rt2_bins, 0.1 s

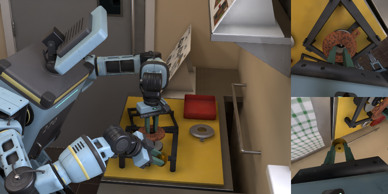R 608 -147 169, 44 63 -64, -55 75 37, 27. L 494 80 129, -1 1 -100, -70 -71 0, 21. Base. Camera 1033 -1342 1057, -33 83 -46, 93 37 1

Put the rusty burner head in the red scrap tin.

0 128 128 128 128 128 128 255 131 145 129 127 128 129 175 128 128 128
